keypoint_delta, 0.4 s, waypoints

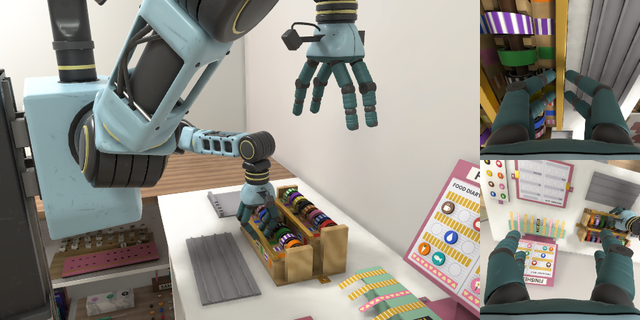R 142 116 603, 0 100 0, -47 0 88, 112, tips 19 -66 131, 19 66 131, -19 66 131, -19 -66 131. L 34 465 877, 0 100 0, -96 0 -29, 12, tips 19 15 131, 19 -14 131, -19 -15 131, -19 15 131. Base. Camera 532, -1 30 95, 100 3 0

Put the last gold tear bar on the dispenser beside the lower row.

R500500500501500500501500500 L501487500506500501491501497t500496500i500504500m500504500r500495500 B500500500
